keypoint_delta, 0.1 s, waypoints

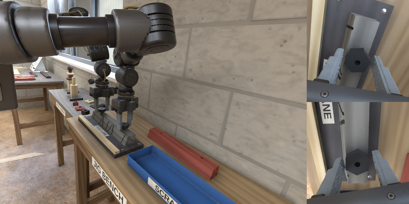R -95 312 657, 0 100 0, 60 0 80, 47. L -240 312 823, 0 100 0, 73 0 69, 47. Camera 392, 3 29 96, 100 -9 0

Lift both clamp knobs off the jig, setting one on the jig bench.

R500501500473500553526501447 L500501500518500443483500557
